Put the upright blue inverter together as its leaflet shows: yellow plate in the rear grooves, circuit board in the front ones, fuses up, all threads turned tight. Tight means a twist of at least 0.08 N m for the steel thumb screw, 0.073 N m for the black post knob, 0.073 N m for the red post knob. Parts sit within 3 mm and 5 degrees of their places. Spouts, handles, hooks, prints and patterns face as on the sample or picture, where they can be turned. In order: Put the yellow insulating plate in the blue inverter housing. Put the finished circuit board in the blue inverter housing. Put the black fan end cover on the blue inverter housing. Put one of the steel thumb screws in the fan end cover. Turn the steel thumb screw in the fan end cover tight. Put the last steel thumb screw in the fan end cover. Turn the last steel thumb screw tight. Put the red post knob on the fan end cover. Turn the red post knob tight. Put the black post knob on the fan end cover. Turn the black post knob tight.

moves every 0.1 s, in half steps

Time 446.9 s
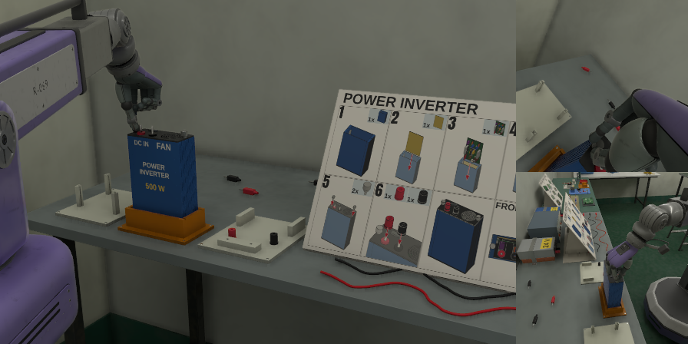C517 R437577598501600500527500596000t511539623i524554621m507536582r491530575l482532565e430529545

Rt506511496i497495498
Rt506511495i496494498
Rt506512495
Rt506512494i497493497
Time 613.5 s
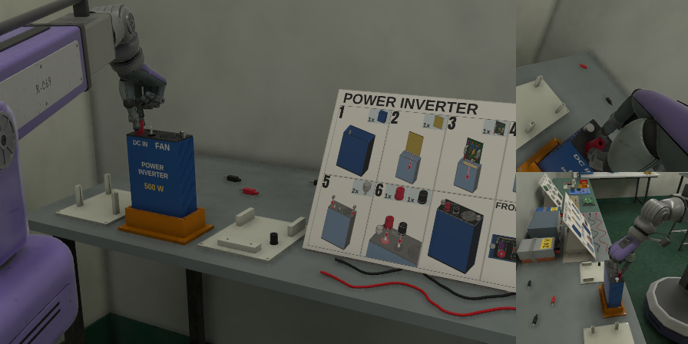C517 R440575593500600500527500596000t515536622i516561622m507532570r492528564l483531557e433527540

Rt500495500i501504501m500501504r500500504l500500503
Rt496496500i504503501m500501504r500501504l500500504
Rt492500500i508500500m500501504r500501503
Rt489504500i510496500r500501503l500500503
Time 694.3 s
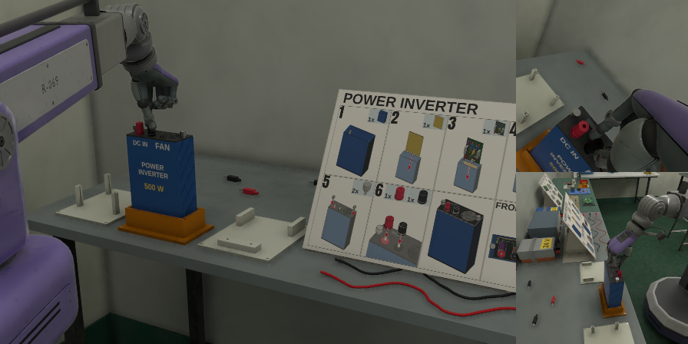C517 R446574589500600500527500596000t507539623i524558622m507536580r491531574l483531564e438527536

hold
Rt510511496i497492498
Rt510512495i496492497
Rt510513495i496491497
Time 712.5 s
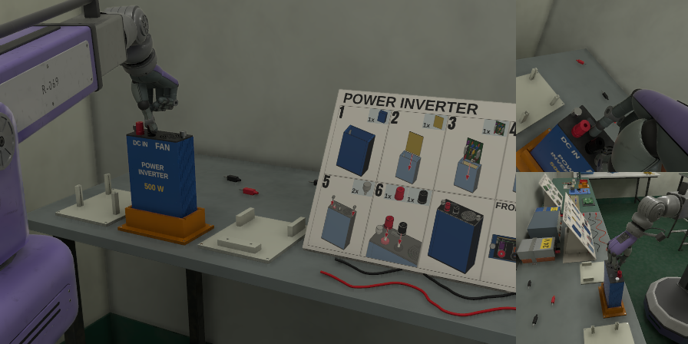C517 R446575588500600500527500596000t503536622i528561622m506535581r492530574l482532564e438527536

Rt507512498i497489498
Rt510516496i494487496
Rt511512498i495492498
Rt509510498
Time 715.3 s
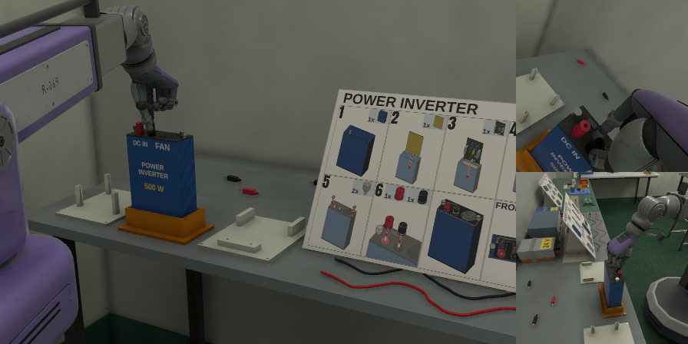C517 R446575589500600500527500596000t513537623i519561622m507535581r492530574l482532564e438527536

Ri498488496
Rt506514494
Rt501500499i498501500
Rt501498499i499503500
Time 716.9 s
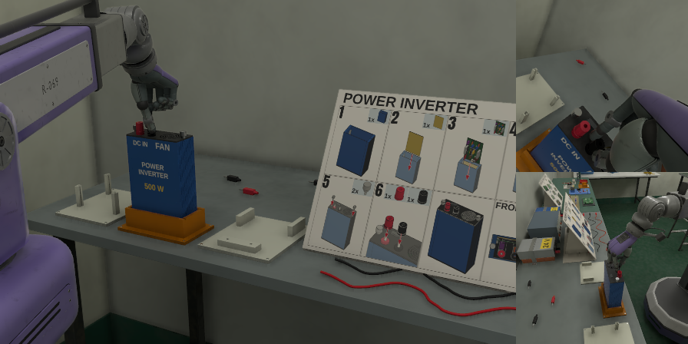C517 R446575589500600500527500596000t508537623i524557622m507536581r492530574l482532564e438527536

Rt509512495i496492497
Rt510513495i496491497
Rt510513494
Ri497489496
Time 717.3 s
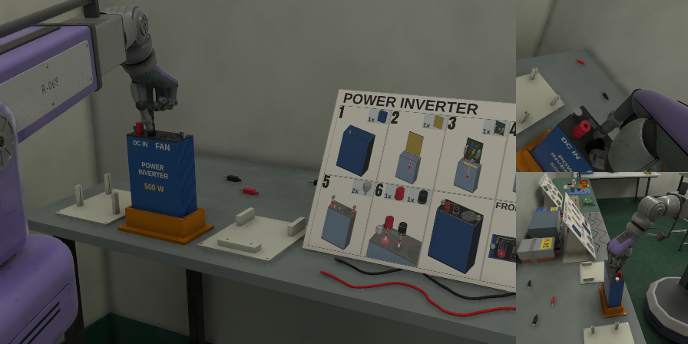C517 R446575589500600500527500596000t512537623i519561622m507535581r492530574l482532564e438527536

Rt508514494
hold
Rt502499499i499502500
Rt501496499i499504500
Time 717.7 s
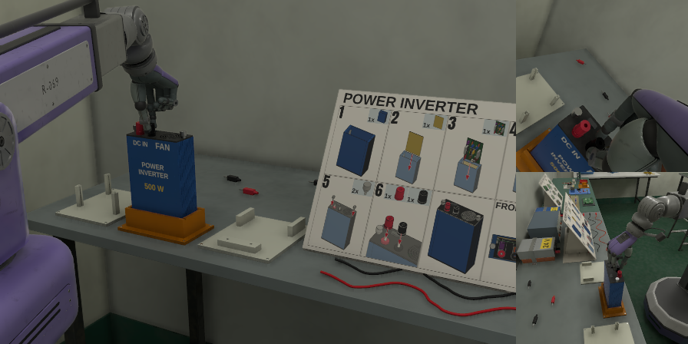C517 R446575589500600500527500596000t517535622i516563622m507534581r492530574l482532564e438527536

Rt499496499i499504500
Rt495497500i503503500
Rt490501500i508500500
Rt487504500i511496500
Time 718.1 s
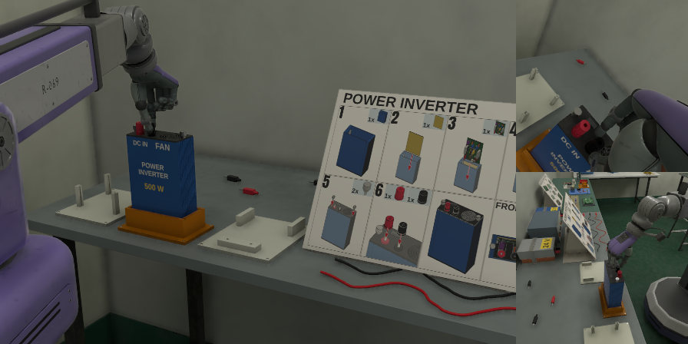C517 R446575588500600500527500596002t509533622i521566622m507534581r492530574l482532564e438527536

Rt490506500i510494500
Rt497508500i503493500
Rt505511499i497490498
Rt510515497i494487496
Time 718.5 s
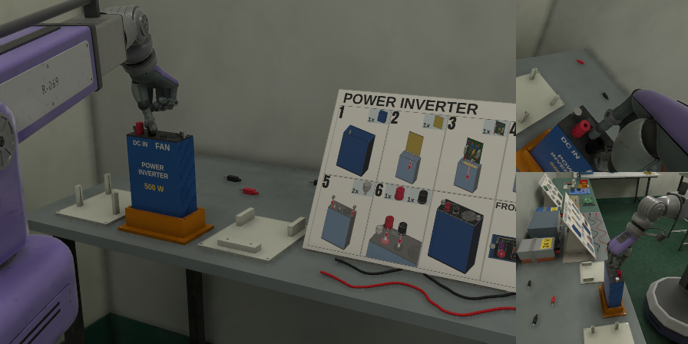C517 R446575589500600500527500596000t505537623i526557622m507536582r492530574l482532564e438527536

Rt511512498i495491498
Rt510511497
hold
Rt509512495i497492497
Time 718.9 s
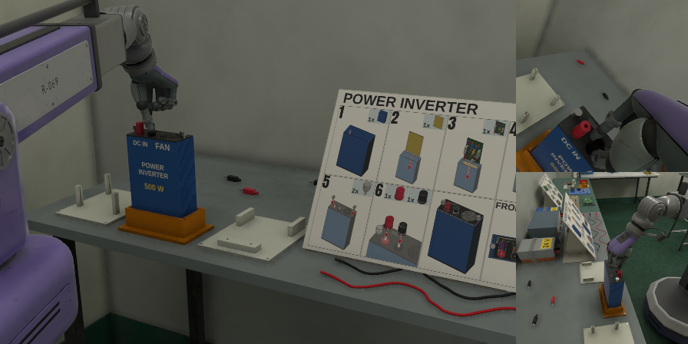C517 R446575589500600500527500596000t509537623i523558622m507536581r492530574l482532564e438527536

Ri497491497
Rt509513494i496490496
Rt508514494
Ri497488496
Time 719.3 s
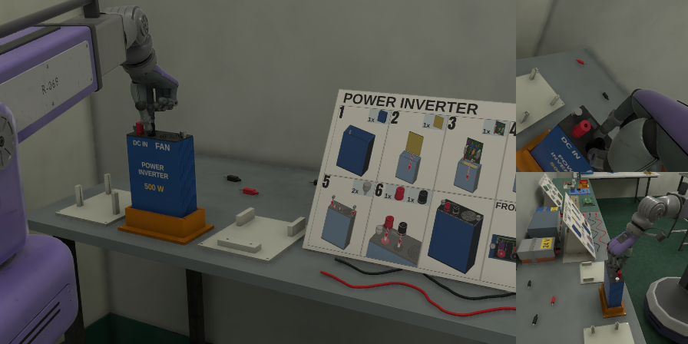C517 R446575589500600500527500596000t515536623i518561622m507534581r492530574l482532564e438527536

Rt506515494
Rt501500499i498501500
Rt500497499i499504500
Rt500496499i499505500
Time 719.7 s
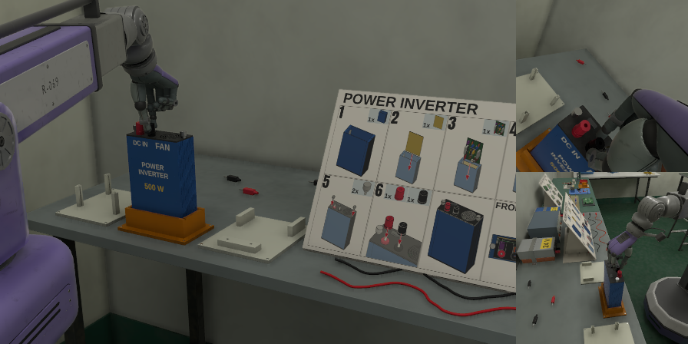C517 R446575589500600500527500596000t516534622i516564622m507534581r492530574l482532564e438527536

Rt498497500i501504500
Rt493499500i506501500
Rt489503500i511497500
Rt488506500i511494500
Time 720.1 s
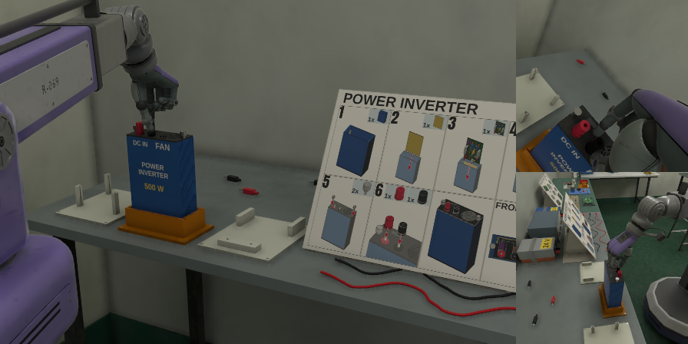C517 R446575588500600500527500596001t507534622i524565622m507534581r492530574l482532564e438527536

Rt494507500i506493500
Rt502510499i499491499
Rt508514497i495488497
Rt510516496i494488496
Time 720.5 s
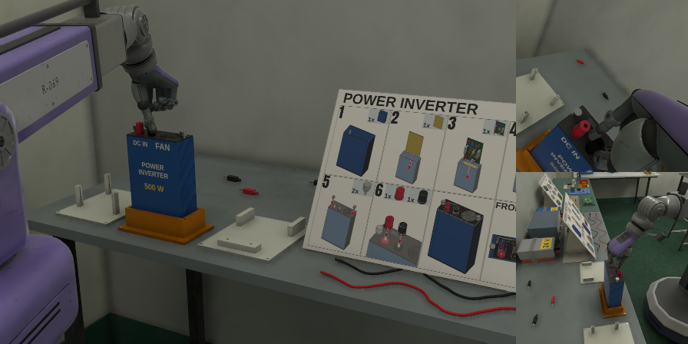C517 R446575589500600500527500596000t507538623i525556622m507536581r492530574l482532564e438527536

Rt510511498i496493498
Rt510511497
Ri497493498
Rt510512495i496492497
Rt510513495
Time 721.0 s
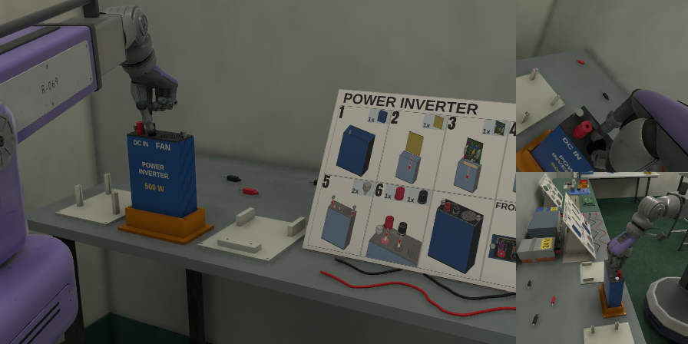C517 R446575589500600500527500596000t510537623i521557622m507535581r492530574l482532564e438527536

Rt510513494i496491497
Rt510514494
hold
hold
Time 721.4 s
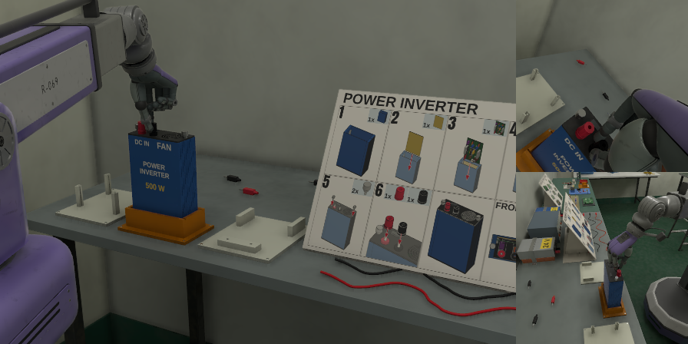C517 R446575589500600500527500596000t512537622i517559622m507534581r492530574l482532564e438527536

Rt504498500i498505501
Rt504495500i498508501
Rt502495499
Rt496497500i504503500
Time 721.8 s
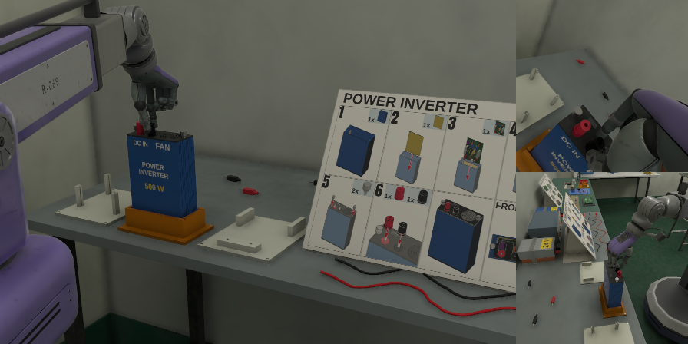C517 R446575589500600500527500596003t516532622i516566623m507534581r492530574l482532564e438527536

Rt490501500i509499499
Rt487505500i511495499
Rt491507500i508494500
Rt499509499i502493499
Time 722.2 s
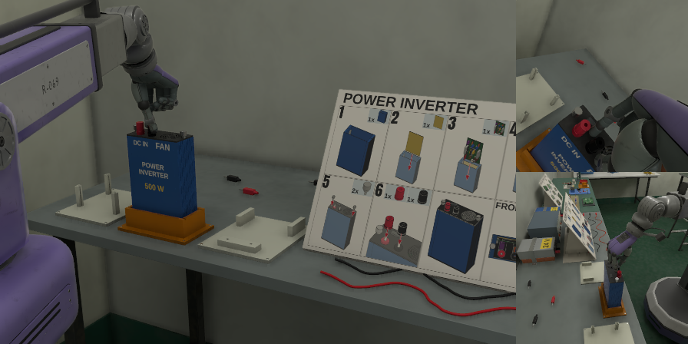C517 R446575588500600500527500596000t503535623i528561622m506535581r492530574l482532564e438527536

Rt506512498i496489498
Rt510516496i494487496
Rt511511498i496492498
Ri497493498
Rt510511497i497493498
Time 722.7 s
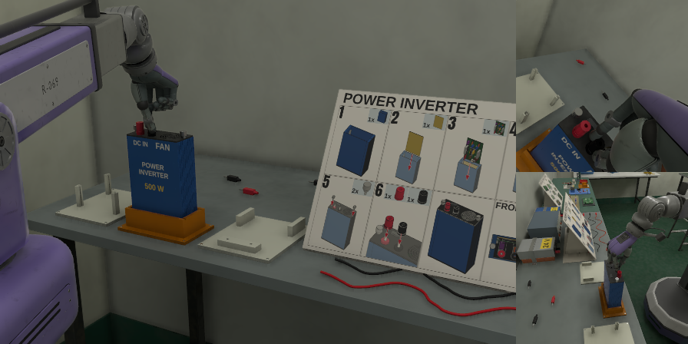C517 R446575589500600500527500596000t508538623i524557622m507536581r492530574l482532564e438527536

Rt509512496i496492497
Rt510512495i496492497
Rt511513495i496491497
Rt512513495i497490497
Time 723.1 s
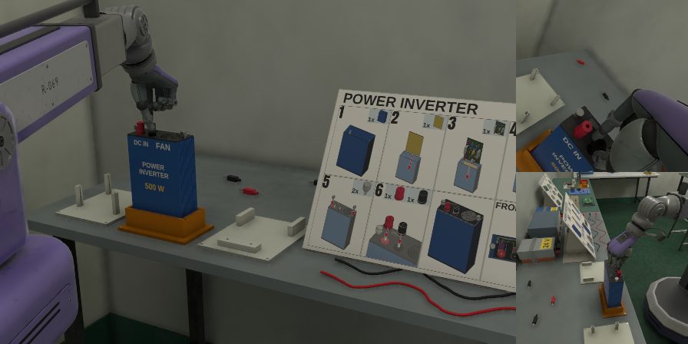C517 R446575589500600500527500596000t508537622i520559622m507535581r492530574l482532564e438527536

Rt512514495
Ri499489497
Rt508499500i497504501
Rt509496500i497507501
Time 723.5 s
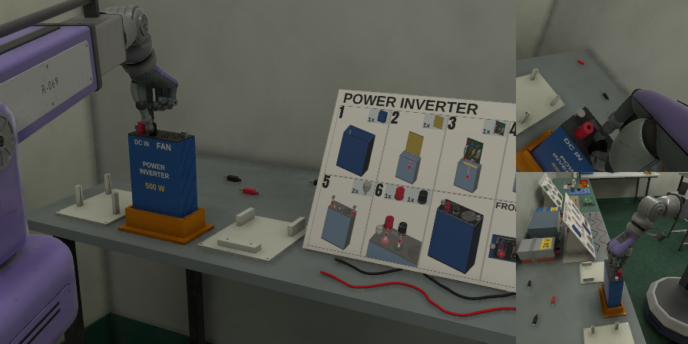C517 R446575589500600500526500596000t513535623i517561622m507534581r492530574l482532564e438527536

Rt507496499i498508500
Rt498497500i501504500
Rt492500500i507500500
Rt488504500i511497500
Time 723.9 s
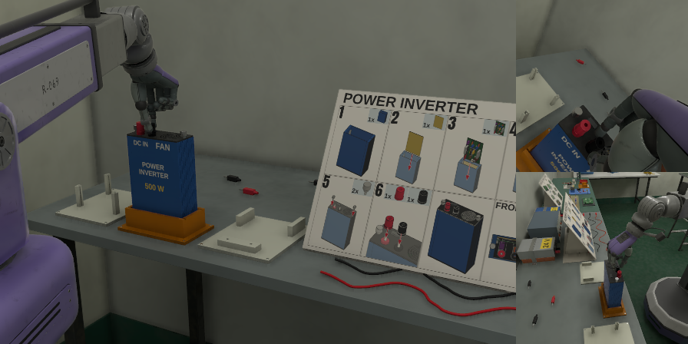C517 R446575588500600500527500596002t510533622i521566623m507534581r492530574l482532564e438527536

Rt489506500i510494500
Rt495507499i504493499
Rt504510498i498490498
Rt509515497i495488497
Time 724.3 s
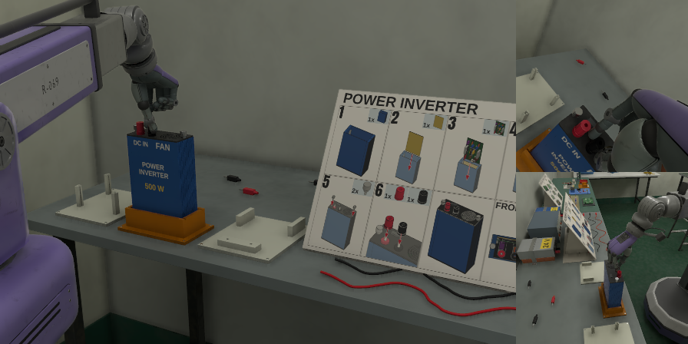C517 R446575589500600500527500596000t506538622i526557622m506535581r492530574l482532564e438527536

Rt511512498i495491498
hold
Rt509511497
Rt509511496i496493498
Rt510512495i496492497
hold
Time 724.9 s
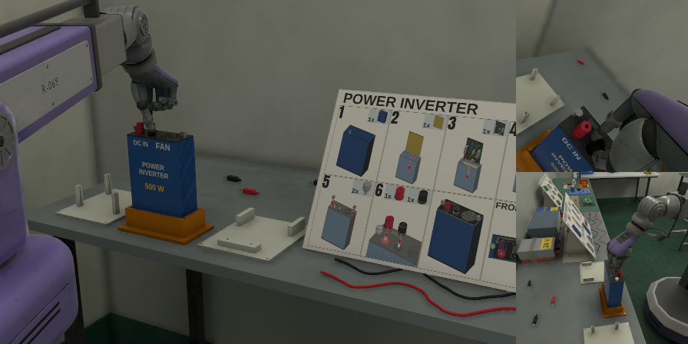C517 R446575589500600500527500596000t508538622i521558622m507535581r492530574l482532564e438527536

Rt511513495i497490497
Rt512513495i497490497
hold
Rt509513495
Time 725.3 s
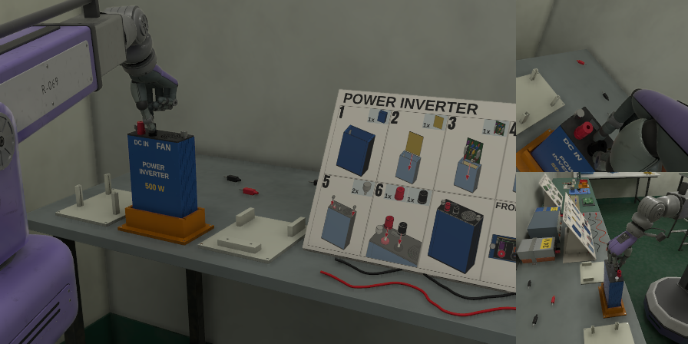C517 R446575589500600500526500596000t507536622i518558622m507535581r492530574l482532564e438527536

Rt509509497i499496499
Rt510500499i498505500
Rt511496501i498509501
hold
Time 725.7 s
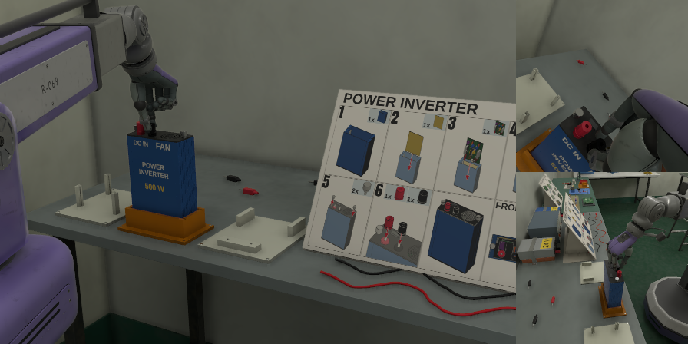C517 R446575589500600500527500596001t516534622i516565623m507534581r492530574l482532564e438527536

Rt501497500i499504500
hold
Ri501500499
Ri500499500
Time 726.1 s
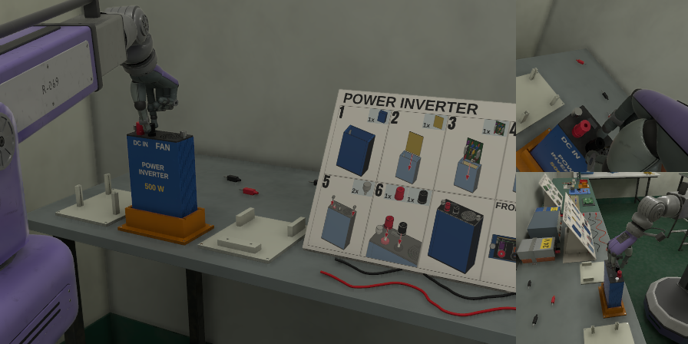C517 R446575588500600500527500596003t516532622i516566622m507534581r492530574l482532564e438527536

Rt500499500m500501503r499500502l500500504
Rt499498500r499501504l500501506
Rt499497500m500501503r499501503l500501502
Rt500494500i500504500m500501503r500501502l500501502
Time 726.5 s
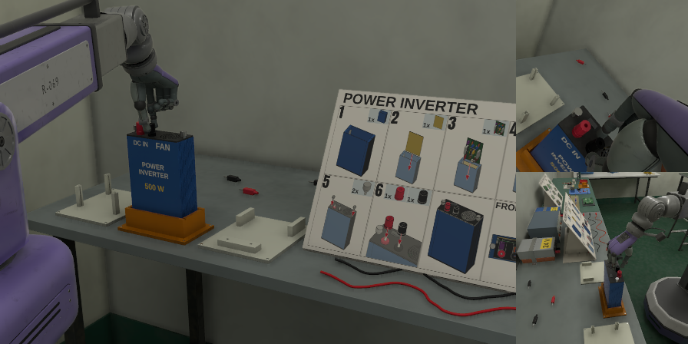C517 R446575589500600500527500596006t515529622i515566623m507535584r491531577l482533568e438527536

R502496500t500498500i500502500l500500502
Rt500505500i501495499
Rt500505500i501495499l500500502
Rt500505500i500499500
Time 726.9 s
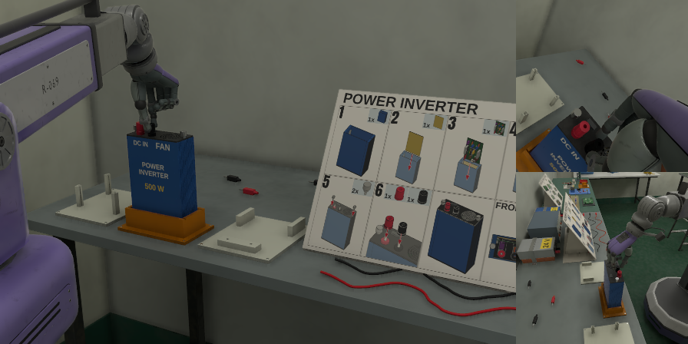C517 R446575589500600500527500596003t515532622i516563622m507536586r491532579l482532570e438527536

Rt500504500
Rt500504500
Rt500504500i500499500
Rt500499500i500498500
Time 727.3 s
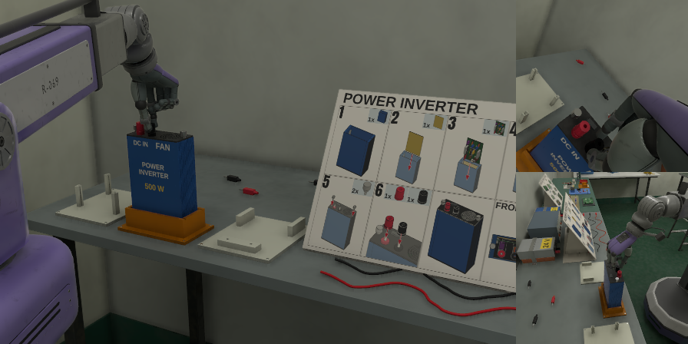C517 R446575589500600500527500596001t515535622i516565623m507536586r491532579l482532570e438527536

Ri500498500
Ri501496500
Ri501495499
hold
Rt500507498i500494499r500499498
Rt501515494i502486496m500499496r500499496l501499497
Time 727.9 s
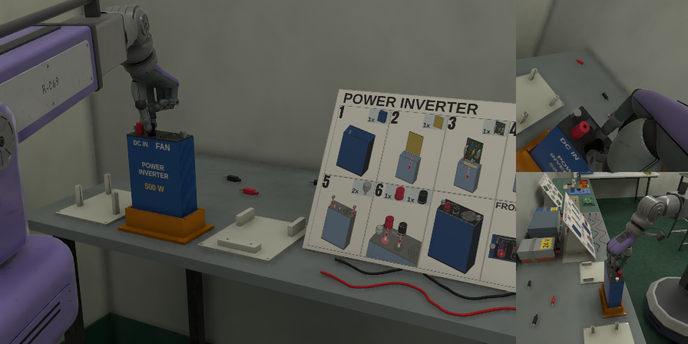C517 R446575589500600500527500596000t515534622i516561622m507536586r491532578l482532570e438527536

Rt502517493i503483495m500498496l501499496
Ri503483495m500498496r500499496l502499496
Rt501515494m500498496r500499496l502499496
Rt501516494i502482494m500499496r500499496l501499496
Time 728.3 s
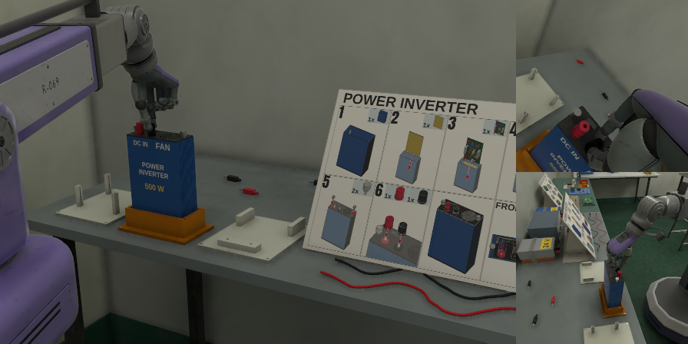C517 R446575589500600500527500596000t516536621i517561622m507534581r492530574l483531565e438527536

Rm500499496r500499496l501499496
Rt501517493i503481494m500499496r500499496l501499496
R502498498500502500500m500499496r500499496
R500498498500508500500m500499496r500499496l500500498
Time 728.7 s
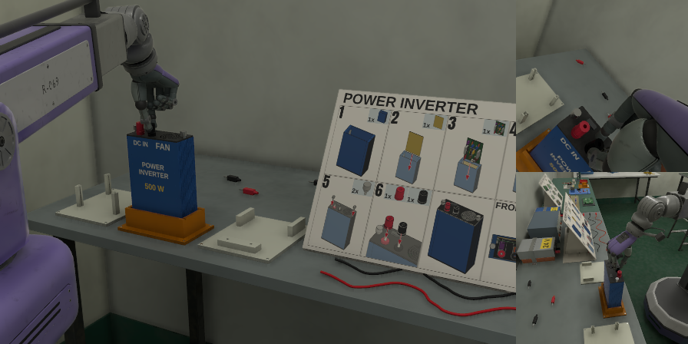C517 R446575589500600500527500596000t515536621i516560622m507532576r492529570l484530560e438527536

R500496498500516500500m500499496r500499496
R500496498500520500500
R502498498502520500500t502519492i503480493m500500497r500500496l500501499
R502498498500520500500t503520492
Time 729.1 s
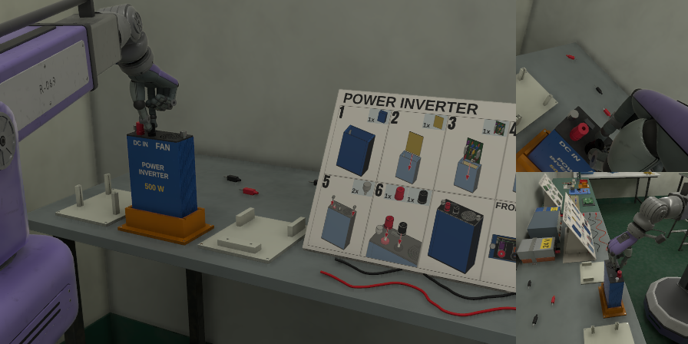C517 R446575589500600500539500592000t514536621i516560622m507532572r492528567l483530558e435527537

R502496498500520500500i504480493m500501498l500501499
R500496498500520500500r500500497
R500498498500520500500
R500498498500520500500t505521491i500479492
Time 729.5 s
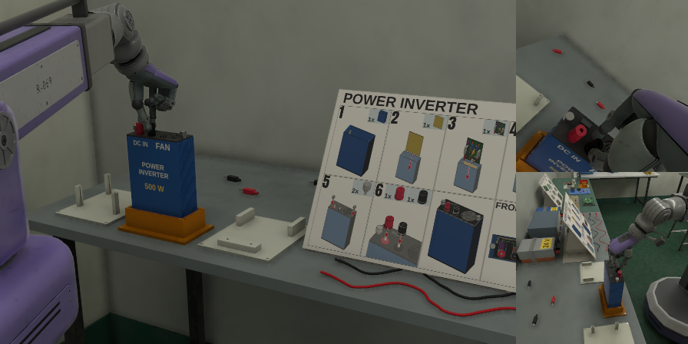C517 R446575589500600500551500586000t514536621i521559622m507532570r492528564l483531556e432527538

R500498498500518500500t505522490i499478491
R500498498500518500500t506522490
R500498498500520500500
R502496498500520498500t507515494i501486496
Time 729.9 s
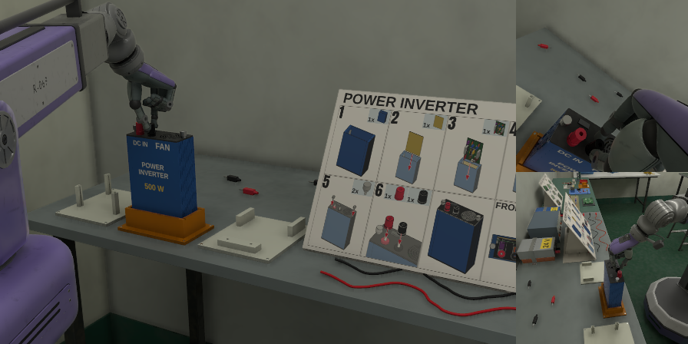C517 R446575589500600500562500578000t512536621i517559622m507532570r492528564l483531556e429527540

R502496498500520498500t509518493i502484495
R502498498500514500500t510520491i503481493
R502498496500510500500t510523490i503479492
R502496496500508500500
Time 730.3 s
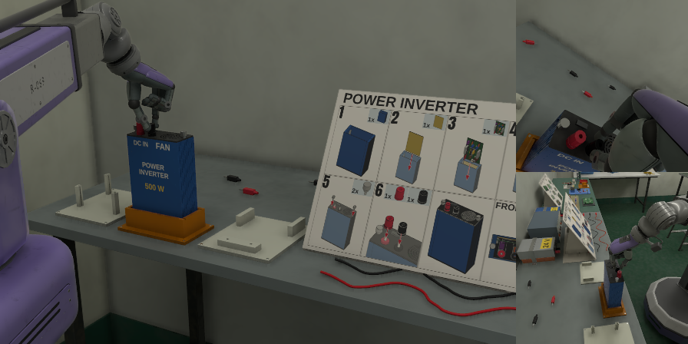C517 R446575589500600500570500571000t511536621i517559622m507533570r492528564l483531556e427527541

R502498498500500500500t511523489
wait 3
Rt512522490
Rt510518492i502483494
Rt504507498i500493498r500500499
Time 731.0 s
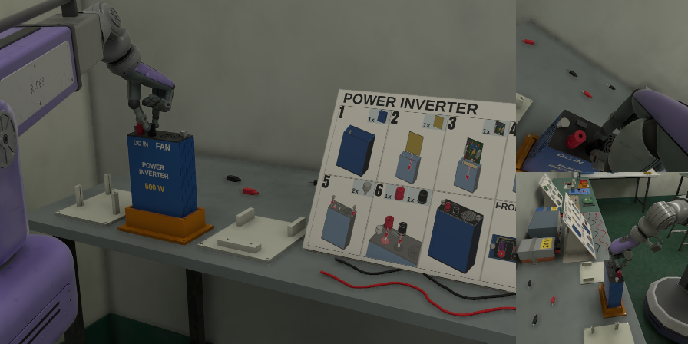C517 R446575589500600500570500571000t511535621i517560622m507533570r492528564l483531556e427527541

Rt499500500i500501500r500499500
Rt500499500r499500500
Rr500501500
Rt501499500i500501500r500501500
Rt501498500i500502501
Rt502492500i499507501m500500503r500500503l500500502
Rt502491500i498509501m500502506r499501507l500500508
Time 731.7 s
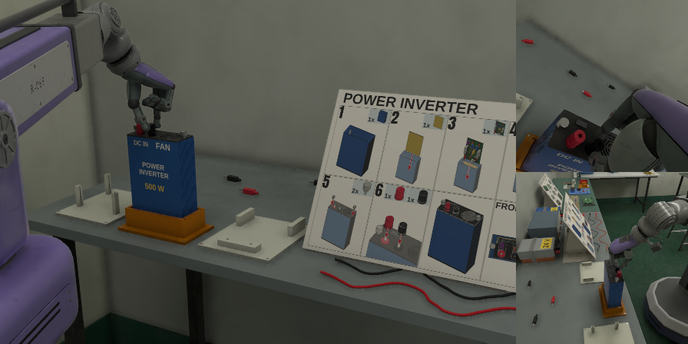C517 R446575589500600500570500571002t512531622i517565623m507532571r492529565l483531557e427527541

Rt502494500i498506500m500502511r499501505l500500505
Rt502497500i499502500m500501506l500501508
Rm500501504r500501503l500501505
Rm500501506r500501503
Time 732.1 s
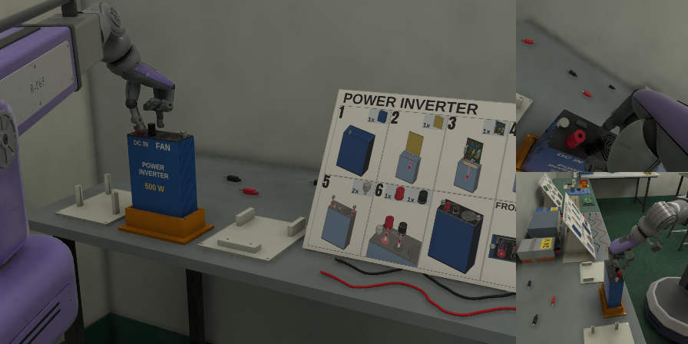C517 R446575589500600500570500571012t514525621i515570623m507534580r492530572l482531565e427527541

Rr500501503l500501504
Rm499501505r500501503
Rm499501503
Rr500500502l500501502
hold
